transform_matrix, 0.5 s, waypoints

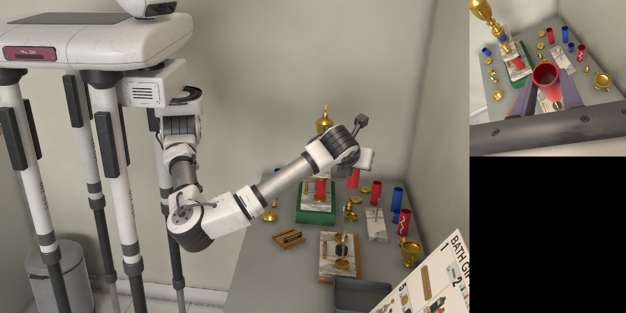R 714 -35 331, 23 78 -58, 96 -28 0, 31. Base. Camera 625 -1096 856, -19 88 -44, 98 20 -3
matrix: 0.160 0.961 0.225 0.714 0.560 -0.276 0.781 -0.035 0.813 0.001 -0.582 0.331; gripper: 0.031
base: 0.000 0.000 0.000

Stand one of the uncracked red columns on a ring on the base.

matrix: 0.147 0.968 0.204 0.705 0.571 -0.251 0.782 -0.074 0.808 0.001 -0.589 0.167; gripper: 0.027
